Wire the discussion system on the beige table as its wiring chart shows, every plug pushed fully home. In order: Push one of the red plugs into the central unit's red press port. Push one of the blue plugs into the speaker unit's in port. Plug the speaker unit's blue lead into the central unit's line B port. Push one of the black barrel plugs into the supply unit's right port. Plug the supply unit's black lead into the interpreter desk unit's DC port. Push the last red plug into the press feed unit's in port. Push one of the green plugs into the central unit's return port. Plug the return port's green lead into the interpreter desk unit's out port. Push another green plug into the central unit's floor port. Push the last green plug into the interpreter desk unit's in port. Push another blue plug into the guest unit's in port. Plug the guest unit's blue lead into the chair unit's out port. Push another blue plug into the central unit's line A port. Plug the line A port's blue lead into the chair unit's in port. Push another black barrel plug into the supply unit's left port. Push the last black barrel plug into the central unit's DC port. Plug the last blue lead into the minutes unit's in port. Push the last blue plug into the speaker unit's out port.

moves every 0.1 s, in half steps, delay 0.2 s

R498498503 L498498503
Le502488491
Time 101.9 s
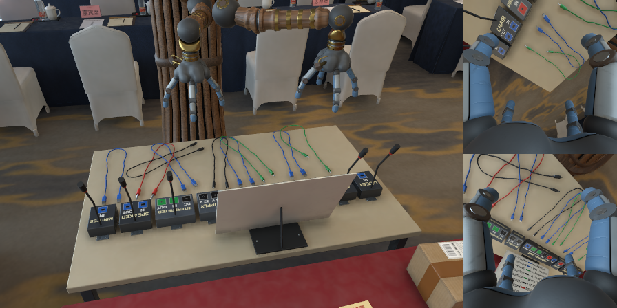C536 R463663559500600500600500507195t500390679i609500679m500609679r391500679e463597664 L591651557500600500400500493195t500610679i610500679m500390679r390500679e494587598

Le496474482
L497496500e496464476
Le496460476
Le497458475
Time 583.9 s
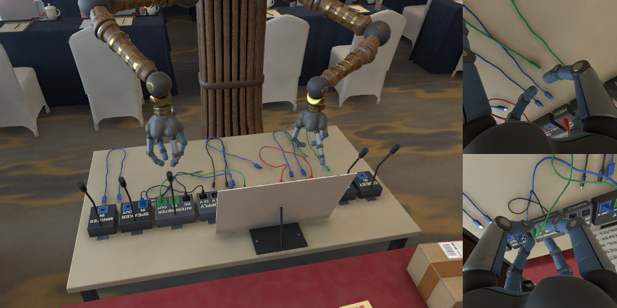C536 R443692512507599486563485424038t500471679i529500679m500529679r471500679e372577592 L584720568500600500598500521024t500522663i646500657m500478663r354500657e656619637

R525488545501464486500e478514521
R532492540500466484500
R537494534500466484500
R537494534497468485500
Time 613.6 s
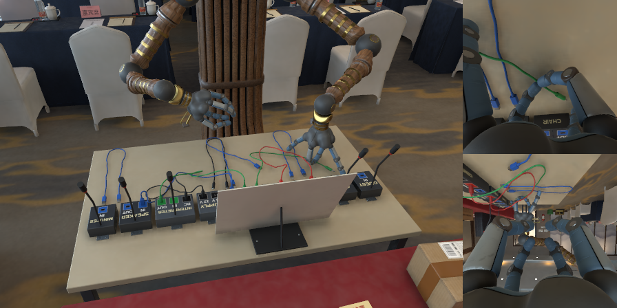C536 R497682568586548517520438576038t500471679i529500679m500529679r471500679e381669642 L591733559500600500565500576000t500507665i633500667m500492664r367500668e651633639

L482428526502504501500i492500505e517462498
L473432537502510501500i491500504
L470438545500512500500i493500504
L466450550500514500500i495500502
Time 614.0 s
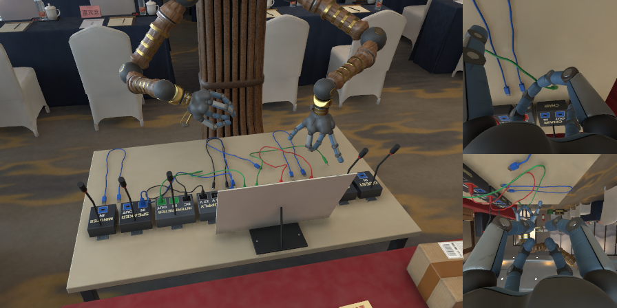C536 R497682568586548517520438576038t500471679i529500679m500529679r471500679e381669642 L589717562500600499566500575000t500507665i623500673m500492664r377500675e655626640

L466464550503514500500r494500496
L469492542503510500500
L475520531502506501500
L481548524e490522500
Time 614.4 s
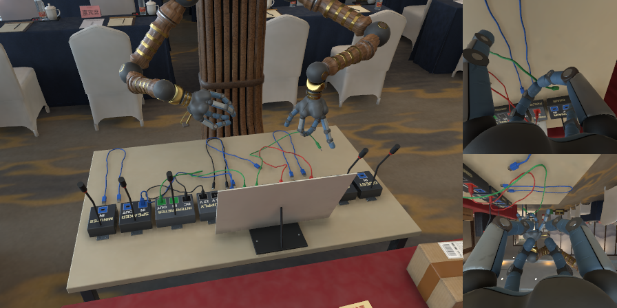C536 R497682568586548517520438576038t500471679i529500679m500529679r471500679e381669642 L581706573500600499573500568000t500507665i616500677m500492664r377500675e658621642

L489568517
L493574515
L490572515
L490570515
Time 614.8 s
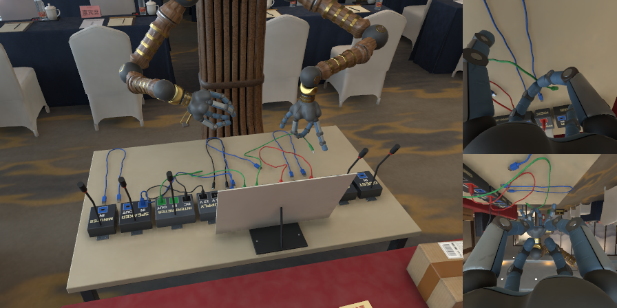C536 R497682568586548517520438576038t500471679i529500679m500529679r471500679e381668642 L577716578500600500575500566000t500507665i615500677m500492664r376500674e657626643

L489562517
L494536511t500491490i508500496m500515486r491500494
L499510504t500501495i521500489m500502494r483500488
Lt500508498i524500486m500493498r485500489
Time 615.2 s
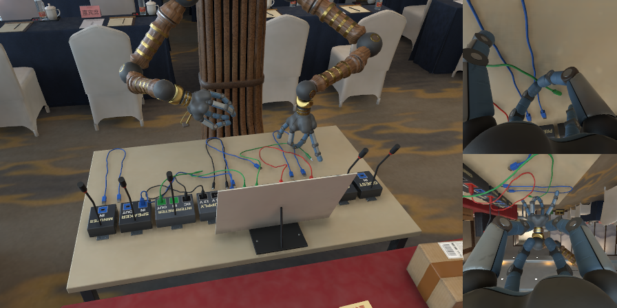C536 R497682568586548517520438576038t500471679i529500679m500529679r471500679e381668642 L575733581500600500575500566000t500507665i616500677m500492664r376500674e653636645

Lt500509499i518500487m500491500r484500487
Lt500508501i510500492m500491502
Lt500503500i507500494m500496501
hold
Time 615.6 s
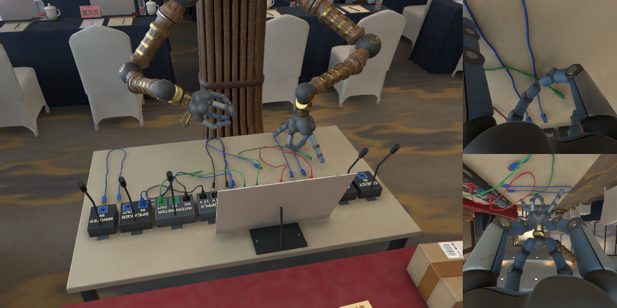C536 R497682568586548517520438576038t500471679i529500679m500529679r471500679e381668642 L575733581500600500575500566007t500514662i639500664m500487662r360500663e653636645

L499492502t500502500m500497500
L499458502t500504500i501500499m500495500e507478491
L500424503t500504500m500496500e514460488
L503410500i502500498
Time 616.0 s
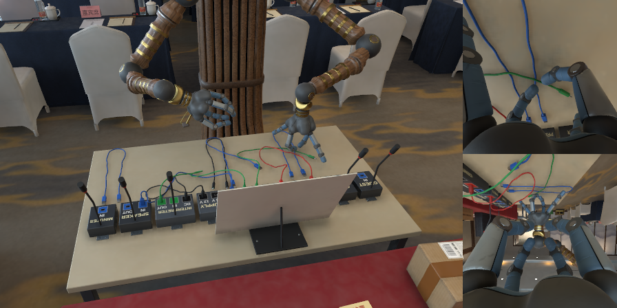C536 R497682568586548517520438576038t500471679i529500679m500529679r471500679e381669642 L575731581500600500575500566017t500518663i645500659m500482663r354500658e654634645

L507414495
L517430485
L527448473
L539470460
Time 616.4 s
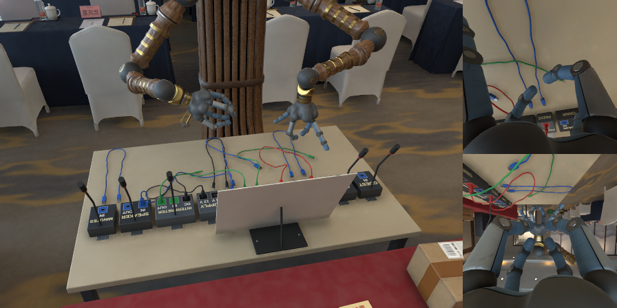C536 R497682568586548517520438576038t500471679i529500679m500529679r471500679e381668643 L576713580500600499575501566023t500522663i644500659m500479663r354500658e658625644

L547492453501502498500
L545518456e497494490
L534538466500502500500e493506492
L520560481e488524496
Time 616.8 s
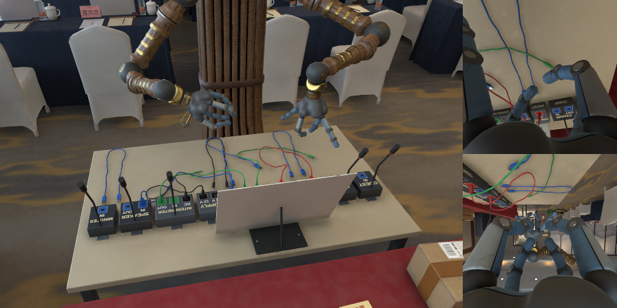C536 R497682568586548517520438576038t500471679i529500679m500529679r471500679e381668642 L584708572500600500576500565023t500522663i644500659m500479663r354500658e659622643

L509570492e486532499
L501546498
L500514500
L500500503
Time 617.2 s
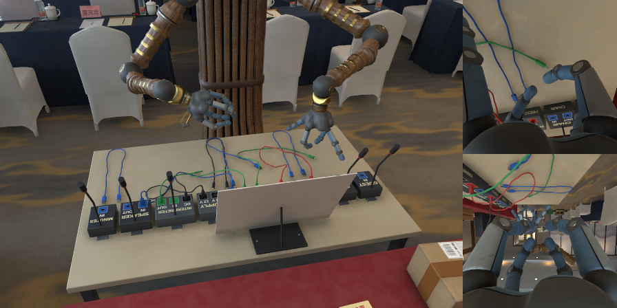C536 R497682568586548517520438576038t500471679i529500679m500529679r471500679e381669642 L589721566500600501576499565023t500522663i644500660m500479663r354500658e656626642

hold
L500502503
L505524507500490500500
L508548509500478500500
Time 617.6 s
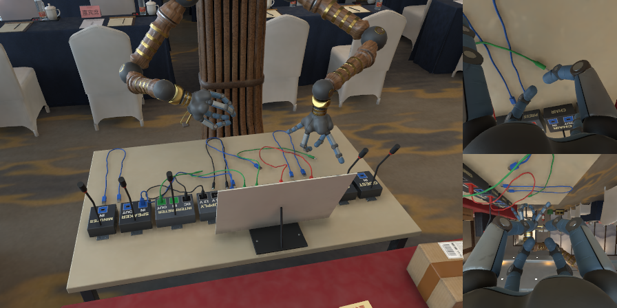C536 R497682568586548517520438576038t500471679i529500679m500529679r471500679e381669642 L589722566500600500576500565023t500522663i644500660m500479663r354500658e656626642

L509554507497478500500
L509548507497484500500
L505538507500492500500
L503528505
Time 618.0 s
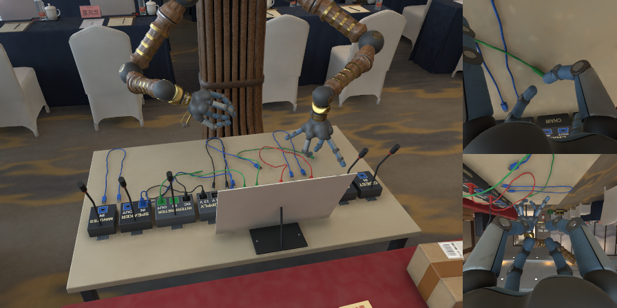C536 R497682568586548517520438576038t500471679i529500679m500529679r471500679e381669642 L591732568500600500567500574023t500522663i644500660m500479663r354500658e654634646

L500514503
L502504501
hold
Lt500498500i502500498m500503500
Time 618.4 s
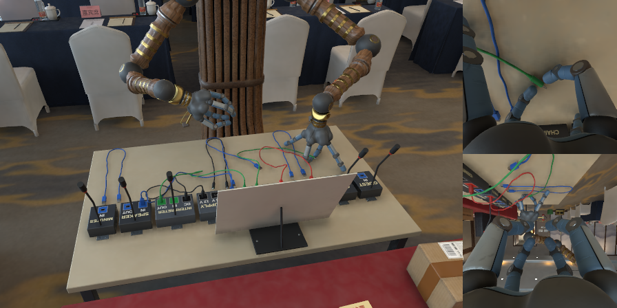C536 R497682568586548517520438576038t500471679i529500679m500529679r471500679e381669642 L591738568500600500565500576023t500522663i644500660m500479663r354500658e653636646

Lt500495500m500505500
hold
Lt500495500m500505500
Lt500495500m500505500
Lt500495500m500505500
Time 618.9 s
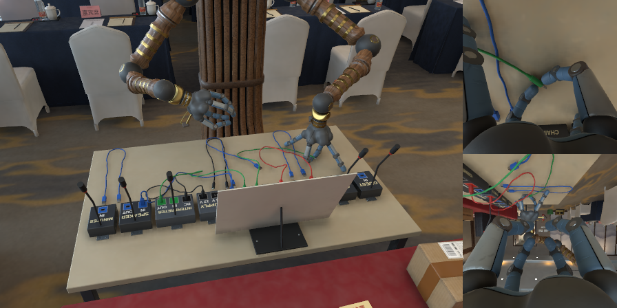C536 R497682568586548517520438576038t500471679i529500679m500529679r471500679e381669642 L591738568500600500565500576014t500517663i643500660m500483663r354500658e653636646

Lt500498500m500502500
Lt500495495i501500499m500509492r503500503
Lt500489490i498500502m500519484r507500506
Lt500484486i494500505m500525477r507500506
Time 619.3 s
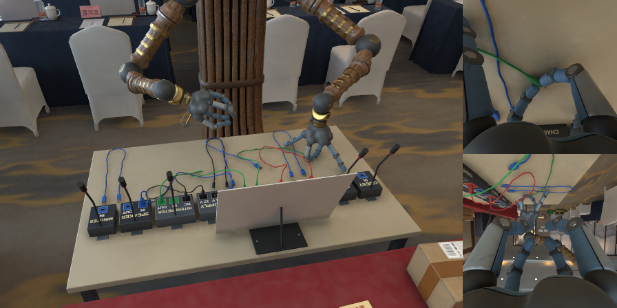C536 R497682568586548517520438576038t500471679i529500679m500529679r471500679e381669642 L591737568500600500565500576008t500513663i643500660m500486664r354500658e653636646

L499496502t500485488i492500506m500523480r508500506
L499482502i491500506m499523480r508500506e502488494
L500468503i493500505r508500506e508480493
L500454503i492500505r508500505e511478496
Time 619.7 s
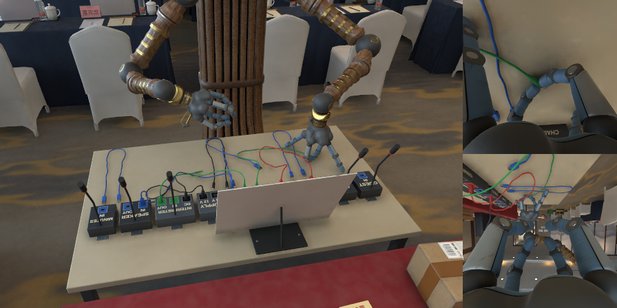C536 R497682568586548517520438576038t500471679i529500679m500529679r471500679e381668642 L591737568500600500565500576004t500512661i636500666m501488661r363500665e654635646

L499442502500498500500i492500505r508500505e511476496
L492438504500496503500i493500504m500523480r508500505e511478499
L484442508501492506500i494500503r508500504e510484503
L477448510499484512500i495500503
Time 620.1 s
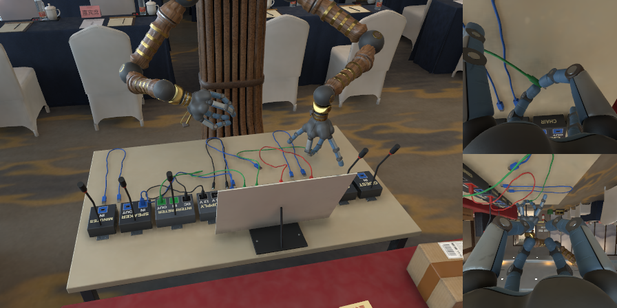C536 R497682568586548517520438576038t500471679i529500679m500529679r471500679e381669642 L591726568500600500564500577004t500512661i626500672m500488661r373500671e657630646

L469456514498476516500i495500502r504500502
L465464516500472520500i496500502r505500502
L462468516500472520500
L461472517500474520500i497500501
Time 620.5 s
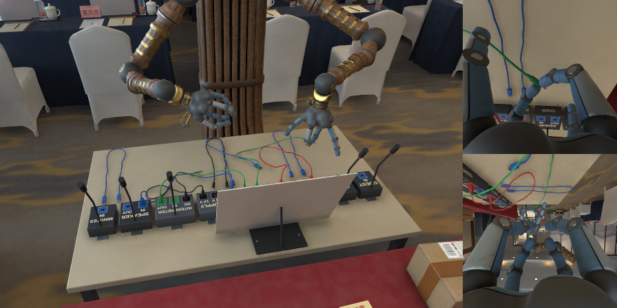C536 R497682568586548517520438576038t500471679i529500679m500529679r471500679e381669642 L585715570491600498552507585004t500512661i619500676m501488661r380500675e659632652

L459472516502474520500
L460472515504472521500
L462470516504472521500e495526526
L461470517504474521500e495524526
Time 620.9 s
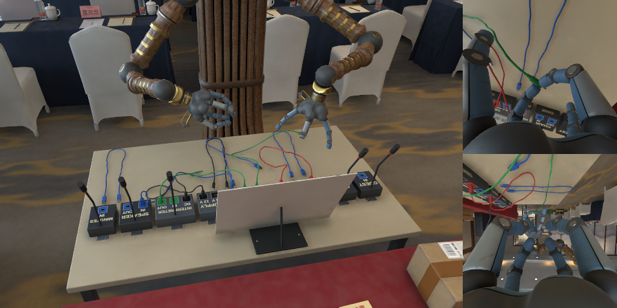C536 R497682568586548517520438576038t500471679i529500679m500529679r471500679e381669642 L576709574476597495532512594004t500512661i616500677m501488661r384500677e658639659

R505500504501500498500 L459470516505476522500
R533504510503500490500 L460470515505476522500
R562508518503500480500 L462470516507474521500
R574510523504500475500e555546518 L462472519508476522500
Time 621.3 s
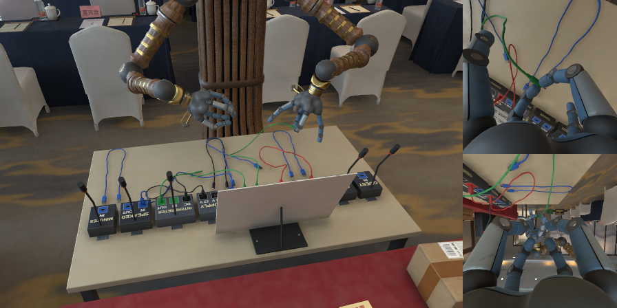C536 R497682568586548517519438576038t500471679i529500679m500529679r471500679e381669643 L568703576464593493512512599004t500512661i616500677m501488661r384500677e657643663

R575510524504500475500e555542518 L461472517510476523500
R575510524504500475500 L459470516510476523500
R575512524506502477500 L463472514510480520500
R575512521506502477500 L477484510506488512500
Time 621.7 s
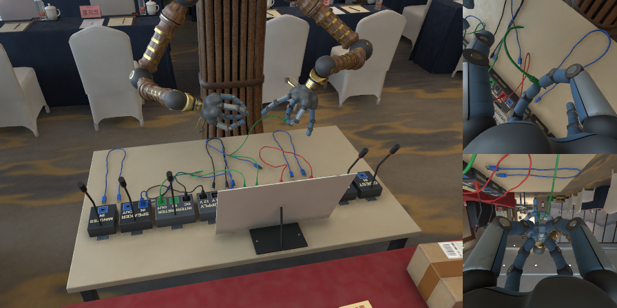C536 R513683572593532519508433574038t500471679i529500679m500529679r471500679e393678646 L558696580451587490491506599004t500512661i616500677m501488661r384500677e654651670

R569510522505500478500
R542506515503500487500
R512500504
hold
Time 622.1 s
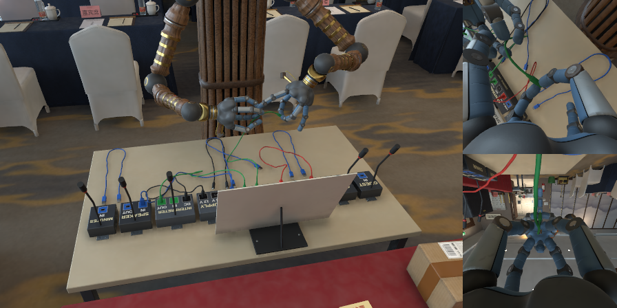C536 R531686577597512520495429571038t500471679i529500679m500529679r471500679e409688653 L553693581444582489480500598004t500512661i616500677m501488661r384500677e651655673

hold
R498500503
hold
hold
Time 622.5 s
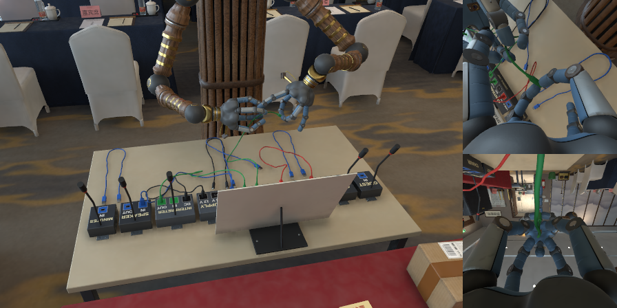C536 R531686577597512519495429571038t500471679i529500679m500529679r471500679e409687653 L553693581444582489481500598004t500512661i616500677m501488661r384500677e651655673

hold
R519496505496498499500t500496500i505500500m500505500r495500500
R541494507494496498500
R548496510496498499500e523504480
R543498511
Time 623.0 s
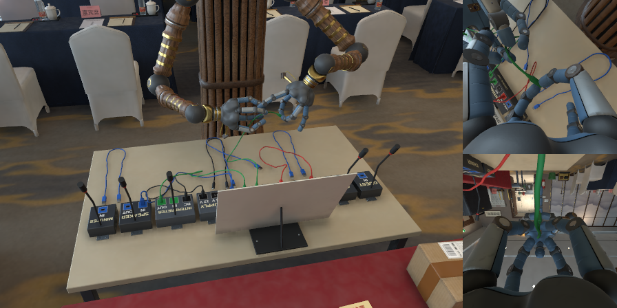C536 R534685578597512520493431572042t500469679i531500679m500531679r469500679e412688651 L553693581444582489481500598004t500512661i616500677m501488661r384500677e651655673

R538502510t500499500
R535504510t500503500i497500500m500497500r503500500
R524506509500500500500t500505500i495500500m500495500r505500500
R512506504t500501500i498500500m500499500r501500500
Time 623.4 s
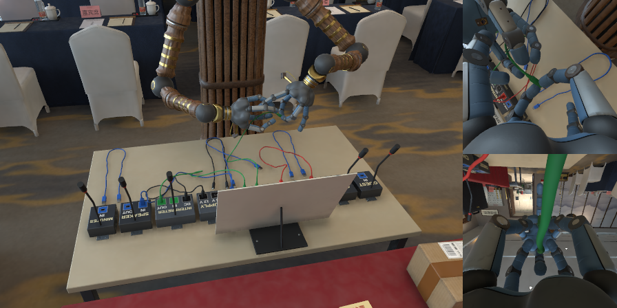C536 R543685579597512521493432573047t500467679i534500679m500533679r466500679e415689649 L553693581444582489481500598004t500512661i616500677m501488661r384500677e651655673

R508506503t500505497i491500496m500491496r509500496
R508506503t500501500i499500500m500499500r502500500
R508508503t500503499i494500498m500494498r505500498
R506506505t500507498i490500496m500490496r509500496
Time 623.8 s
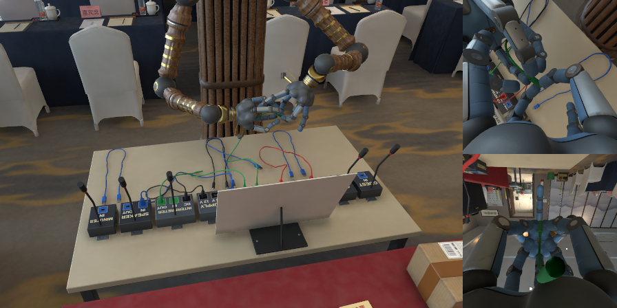C536 R547687580597512521493432573039t500470678i529500678m500529678r471500678e417690649 L553693581444582489481500598004t500512661i616500677m501488661r384500677e651655673

Rt500511495i484500492m500484492r515500492
R499500502t500497502i506500503m500506503r495500503
R499500502i511500505m500511505
Rt500498503i505500505m500505505r494500505
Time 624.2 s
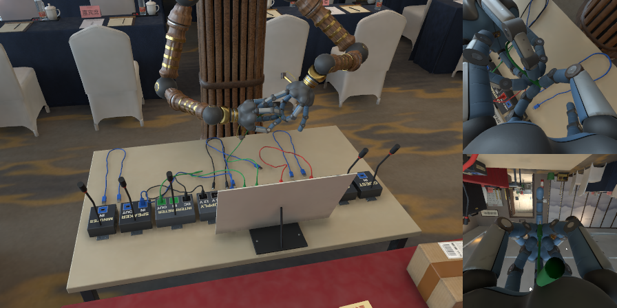C536 R549688580597512521493432573019t500479675i518500674m500518674r481500673e419690649 L553693581444582489481500598004t500512661i616500677m501488661r384500677e651655673

Rt500509501i492500502m500492502r507500502
Rt500512500i489500500m500489500r511500500
Rt500511500m500489500r512500500
Rt500505500i493500499m500494499r506500499
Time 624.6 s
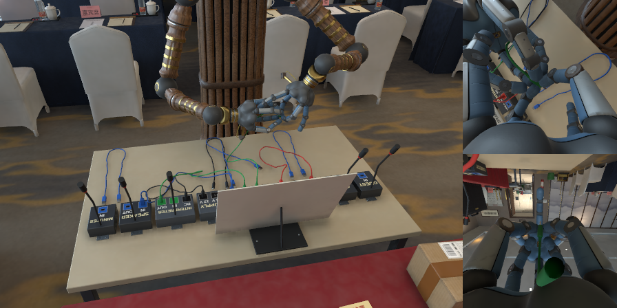C536 R549689580597512521493432573026t500477679i523500679m500523679r476500679e419690649 L553693581444582489481500598004t500512661i616500677m501488661r384500677e651655673

Rt500501499i497500498m500498499r501500499
Rt500504496i491500495m500493495r506500495
Rt500509495i485500492m500487492r513500493
Rt500514492i478500487m500480488r519500488
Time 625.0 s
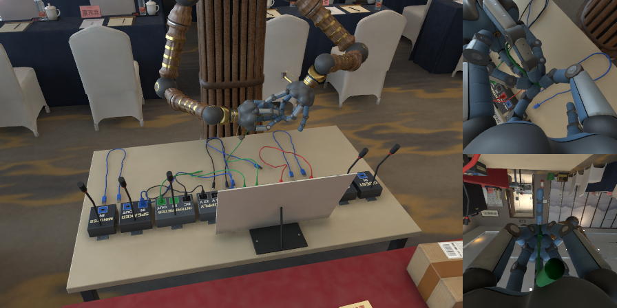C536 R549689580597512521493432573011t500485679i518500680m500516679r483500679e419690649 L553693581444582489481500598004t500511661i616500677m500488661r384500677e652655673

Rt500520487i469500479m500472480r528500481
Rt500521486i467499477m499471479r528501480
Ri468499478m498473481r526502482
Rt500520487i468498477
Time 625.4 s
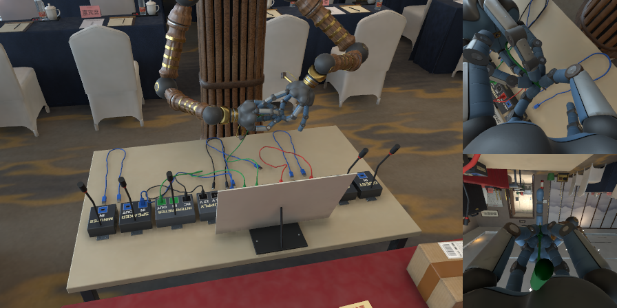C536 R549689580597513521493432573007t500486678i517501679m501513677r487499677e418690649 L553692581444582489481500598004t500511661i616500677m500488661r384500677e652655672

hold
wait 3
R497494500r525503483
hold
Rt500520487i473500482m498473481r526503482
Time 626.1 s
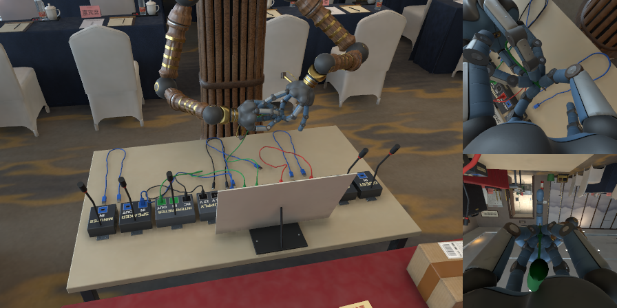C536 R549689580597513521493432573007t500486678i517501679m501513677r488498677e418690649 L553692581445583489481500598004t500511661i616500677m500488661r384500677e652655672

Rm497472481
Rt500521486
Lt500489491m499518485
Ri474500482 Lt500496497m500507495
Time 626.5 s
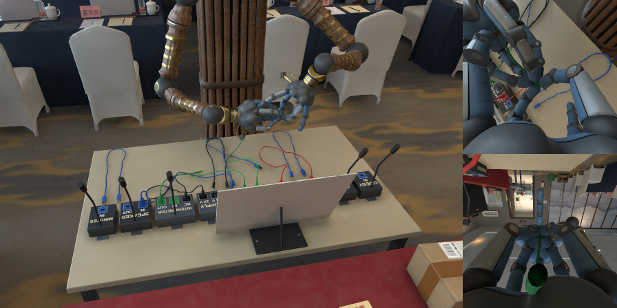C536 R549689580597513521494432573007t500486678i513499677m501513677r487499677e418690649 L553692581444582488480501598004t500511661i616500677m500488662r384500677e652655673

Lt500501500m500499500
Rm497473481 Lt500501500
Lt500502500m500498500
Rt500518488i477501485m496477484r523504485 Lt500502500m500497501
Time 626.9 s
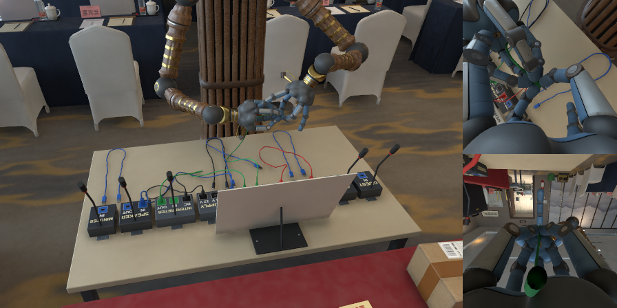C536 R549688580597513521493432573006t500486678i513499677m501512677r487498677e418690649 L553692581444582489481501598006t500513661i616500677m501487661r384500677e652655673

Rt500515491i483501490m496482489r517504489 Lt500503500m499496501
Lm499495502
Rr518504489 L500498503t500503500i502500499m498493503r498500499
L507486508t500505501i515500492m498489504r485500492
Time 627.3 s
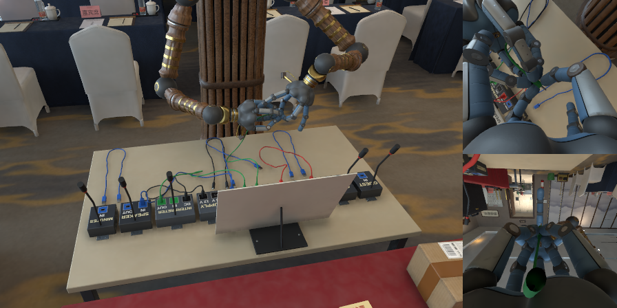C536 R549688580597512521493432573006t500486678i513499677m501512677r487498677e418690649 L553692581444582489481500598010t500516661i616500677m501486659r384500677e652655673

R498498503500502500500m496481488 L514474514i520500488m498490503r483500491
R498498503510508503500t500513492 L518468522i520500488m500497501r483500490
R499498504521514506500i484500491r518504489 L516470531i516500489m501501500r485500489
R498498506524516509500t500514491i483500490m496479487r519504488 L513472538i510500492r488500490e516488528
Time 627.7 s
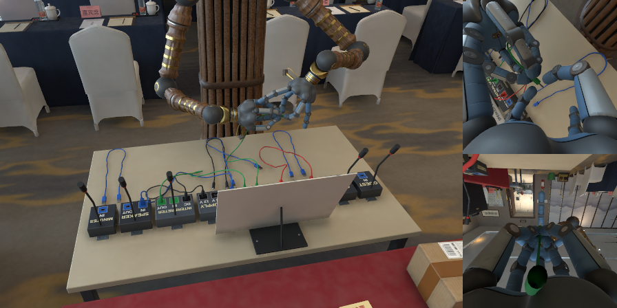C536 R549688580597512519496429570006t500487678i513500677m500513678r487499677e418690650 L556688584444582489481500598026t500521662i635500666m499476663r367500668e654653675

R496498505524518509500t500516490i480500488m496477485r522504486 L510474546r491500493e515488532
R498500503525518507500t500518488i478500485m496474482r524504483 L508476547i503500497e513490536
R499498504526518505500i477501485m496473481r525505482 L508478545i503500497e511492534
R499498504525518504500t500518488 L505486529
